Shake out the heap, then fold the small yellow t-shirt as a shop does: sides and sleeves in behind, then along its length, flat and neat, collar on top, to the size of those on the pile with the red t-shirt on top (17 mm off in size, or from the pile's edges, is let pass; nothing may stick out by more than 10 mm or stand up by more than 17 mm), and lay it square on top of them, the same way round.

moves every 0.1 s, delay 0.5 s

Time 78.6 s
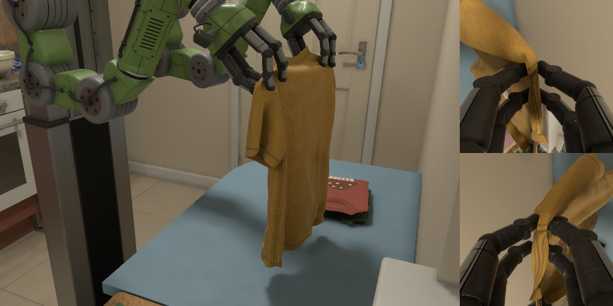C521 R516534427566573482438567541000t520499645i518509649m482506648r482490648e434549463 L549535477543573447563433459000t519505648i518490648m482492648r482504647e484549541

R517503488498502500500 L517503489501498497500
R518504489497502500500 L518504488
R518504489 L518504488500499498500
R517504489498502500500 L518504488500498498500
R517504488498502500500 L517504488501498497500
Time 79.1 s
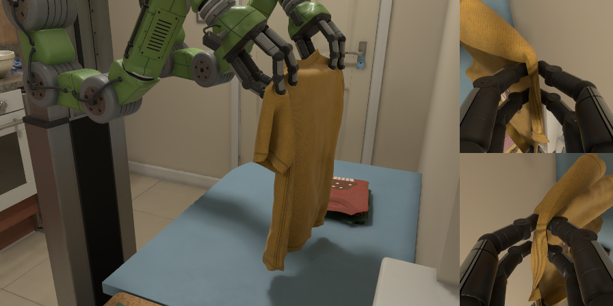C521 R521535422565573480438567541000t520499645i518509649m482506648r482490648e437549461 L554536473544573448563433459000t519505648i518490648m482492648r482504647e487548538

R517504488497502499500 L517504488501498497500
R517503488497502499500 L517504488
R517504488 L518504489500498498500
R518503488498501500500 L518503489500498497500
R518503488497502500500 L518504488501498497500
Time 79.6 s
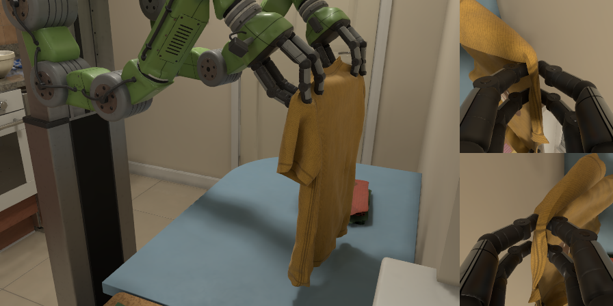C521 R532538415564573475439568541000t520499645i518509649m482506648r482490648e444547458 L565538466548572451561432460000t519505648i518490648m482492648r482504647e492546532

R517503489497502499500 L518504488501498498500
R516504489498502499500 L516504489500498498500
R512503492498501500500 L512502493500499498500
R507502495 L507502496
R504501497499501500500 L505502498500499499500
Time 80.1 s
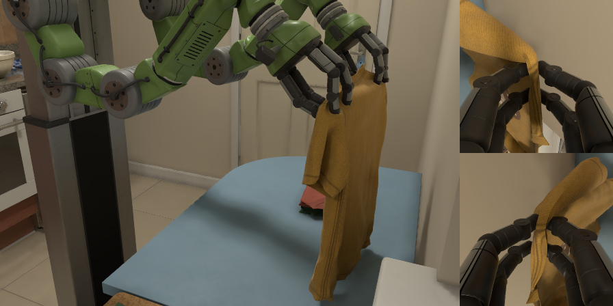C521 R541540409563572471440569540000t520499645i518509649m482506648r482490648e449545456 L574540460552572453560431461000t519505648i518490648m482492648r482504647e495544529

R503501498 L504502498
R504502498 L504502498501499499500
R504502497499501500500 L504501497
R502501498 L502500498
hold
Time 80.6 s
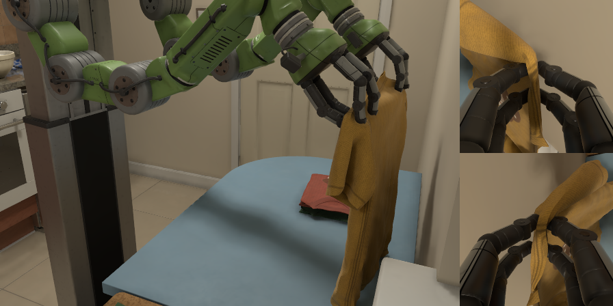C521 R549543404562571467441570539000t520499645i518509649m482506648r482490648e454542455 L582543454555571456559430461000t519505648i518490648m482492648r482504647e499541525

hold
L499498502
Le499496502
hold
hold
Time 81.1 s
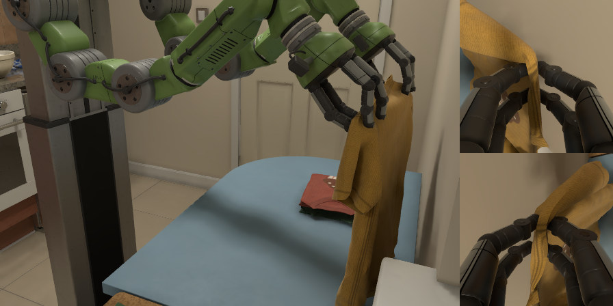C521 R551544402562571465441571539000t520499645i518509649m482506648r482490648e455541454 L584544453556571457559430461000t519505648i518490648m482492648r482504647e500540524

R499499500
hold
hold
hold
hold
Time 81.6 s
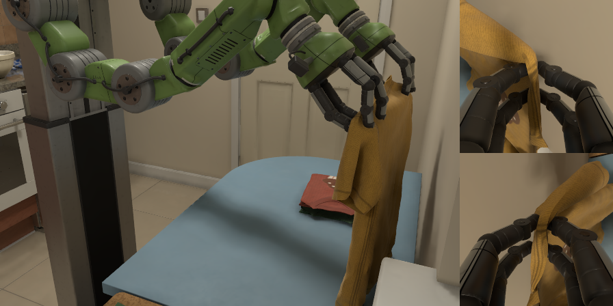C521 R551544402562571465441571539000t520499645i518509649m482506648r482490648e455542454 L584544453556571457559429461000t519505648i518490648m482492648r482504647e500540524

hold
hold
hold
hold
hold
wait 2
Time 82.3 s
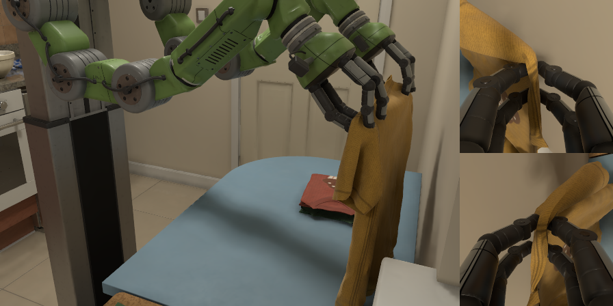C521 R551544402562571465441571539000t520499645i518509649m482506648r482490648e455541454 L584544453556571457559429461000t519505648i518490648m482492648r482504647e500540524

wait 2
R489505507501500501500 L490506508500500501500
R480512514 L480512514501500501500
R475515517501500502500 L475515518501500501500
R474515517501500502500 L474514518501500502500
R474515517501500502500 L475516517502500503500
R476517517502500502500 L477517517
R476519516502500503500 L477519517502500502500
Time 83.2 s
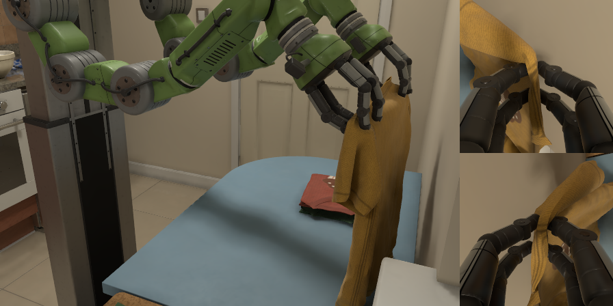C521 R547546405561571466440570540000t520499645i518509649m482506648r482490648e452545456 L581547455555572457560430461000t519505648i518490648m482492648r482504647e497543526

R475523517502500503500 L476522517502500503500
R475524518502500503500 L475524518502500503500
R475524518502500503500 L474524518502500503500
R474524517502500503500e489510507 L474524518503500503500e480512517
R474524517502500503500 L475524517503500503500
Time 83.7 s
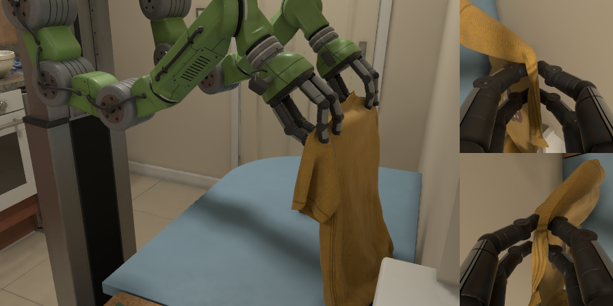C521 R536554412559574467439567541000t520499645i518509649m482506648r482490648e444553461 L569554463553574458562433460000t519505648i518490648m482492648r482504647e490551532

R476524517502500503500 L477524516
R477524516 L478524516502499502500
R478523515501500502500 L478524516502499503500
R478524515501500503500 L478523515
R478523515502500503500 L478523515501500502500
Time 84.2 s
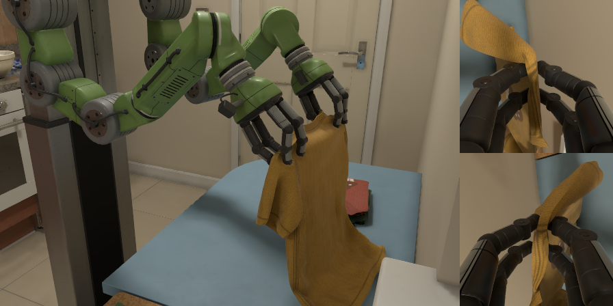C521 R523566421555578470435563543000t520499645i518509649m482506648r482490648e433562467 L556567472549578461565437457000t519505648i518490648m482492648r482504647e480560540

R480521514 L480522514502500502500
R487513509501500501500 L487513509
L495505504
R499501500
hold
